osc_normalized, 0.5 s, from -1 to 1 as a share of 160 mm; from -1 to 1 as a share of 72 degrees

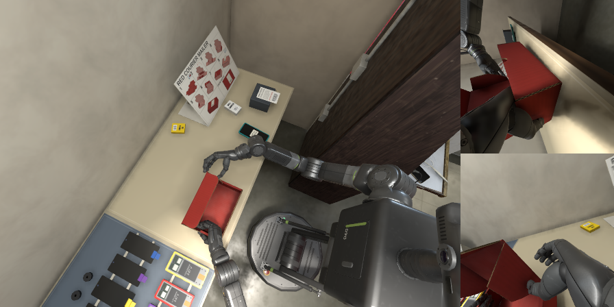R 572 -89 1004, 12 87 -47, 99 -14 0, 47, tips 14 20 124, 21 80 125, 4 82 125, -12 81 121, -27 83 110. L 524 134 900, 83 8 -56, -5 100 6, 4, tips 15 -38 123, 20 -57 125, 4 -57 124, -12 -55 121, -27 -56 109. Base. Camera 411 136 1873, 14 -36 -92, -91 -40 2

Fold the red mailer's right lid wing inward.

[0.026, 0.102, 0.006, 0.000, 0.000, 0.049, 0.21, -0.006, -0.040, 0.010, 0.000, -0.013, 0.005, 0.000, -0.024, 0.002, 0.000, -0.035, 0.000, 0.001, -0.030, -0.001, 0.001, -0.002, 0.000, 0.000, 0.000, 0.000, 1.00, 0.000, 0.000, 0.000, 0.001, 0.008, -0.006, -0.005, -0.007, 0.004, 0.000, 0.000, 0.000, 0.000, 0.000, 0.000, 0.000, 0.000, 0.000]
